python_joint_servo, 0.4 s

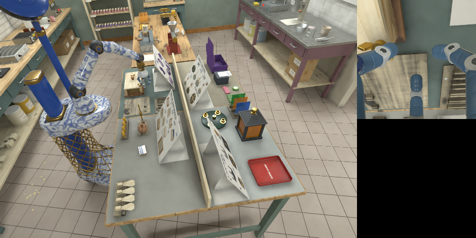R joints -31 37 -6 91 5 53 58, 516 232 104, 0 0 -100, 82 -57 0, 49, tips 0 -35 147, 27 16 147, -27 15 146. Torso joints 576. Base. Camera 652 -1268 1095, 6 72 -70, 99 -14 -6
arm.servo_j([-0.550, 0.648, -0.112, 1.580, 0.083, 0.917, 1.012])
arm.gripper.move(0.049)
arm.move_thumb(0.000, -0.035, 0.147)
arm.move_index(0.027, 0.016, 0.147)
arm.move_middle(-0.027, 0.015, 0.146)
torso.move(0.576)
base.move(0.000, 0.000, 0.000)

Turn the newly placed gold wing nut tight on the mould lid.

arm.servo_j([-0.563, 0.558, -0.115, 1.742, 0.076, 0.843, 1.016])
arm.gripper.move(0.045)
arm.move_thumb(0.000, -0.029, 0.146)
arm.move_middle(-0.027, 0.016, 0.146)
